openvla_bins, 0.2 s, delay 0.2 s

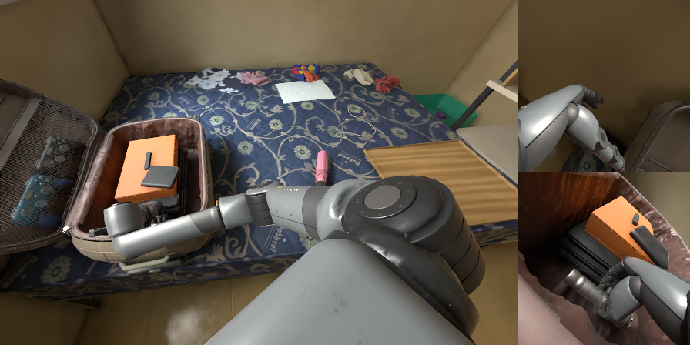R -358 182 691, 3 72 69, -20 -67 71, 22, tips 17 26 124, 25 64 125, 6 64 124, -14 63 121. L -680 226 317, -45 -34 82, 70 -71 9, 96, tips 17 13 122, 29 -106 123, 6 -107 125, -18 -107 121. Base. Head -38 50. Camera 722, 0 -64 -76

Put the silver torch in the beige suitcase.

128 128 128 128 128 128 60 127 116 131 128 136 130 128 131 128 128 130 128 128 128 128 128 128 128 255 128 128 128 128 128 128 128 128 128 128 128 128 128 128 128 128 128
